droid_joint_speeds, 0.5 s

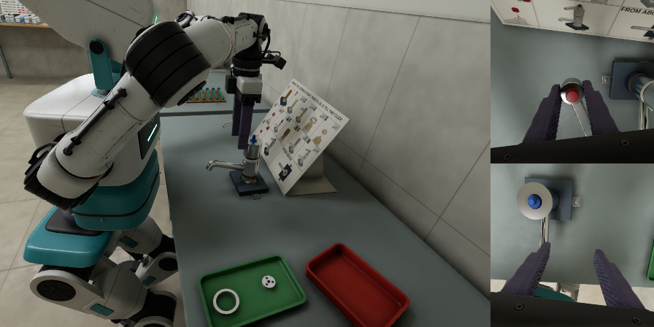R joints 138 13 -104 86 137 -93 58, 379 -18 211, -1 -1 -100, 19 -98 1, 66. L joints 146 42 -122 105 126 -90 77, 406 219 172, 5 4 -100, 43 -90 -1, 33. Torso joints 216. Base. Camera 329 -649 530, 10 84 -53, 99 -6 9

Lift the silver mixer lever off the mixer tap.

[-0.19, -0.55, -0.03, -0.78, -0.05, -0.10, -0.18, 0.49, -0.17, 0.80, -0.09, 0.37, -0.67, -0.16, 0.44, 0.82, 0.001, 0.000, 0.000, 0.000]
